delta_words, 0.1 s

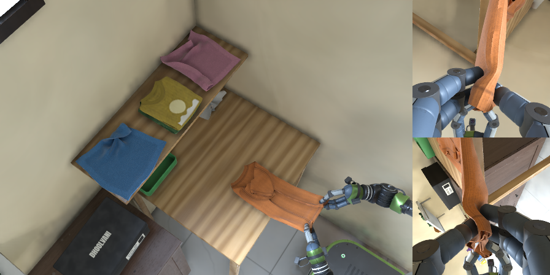R 398 1618 500, -90 40 -16, 43 85 -30, 0, tips 0 -5 146, 12 7 147, -12 7 147. L 325 1618 397, -8 37 93, -43 -85 30, 0, tips 0 7 146, 12 -6 147, -12 -6 147. Base. Camera 2493, -4 90 44, 100 4 0

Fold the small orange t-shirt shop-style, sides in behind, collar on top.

R right 16 up 9 near 12 tipnear 2 tipright 2t500533478i500474486m500474486 L right 16 up 9 near 12 tipnear 2 tipright 2t500467478i500527485m500526485 B500500500
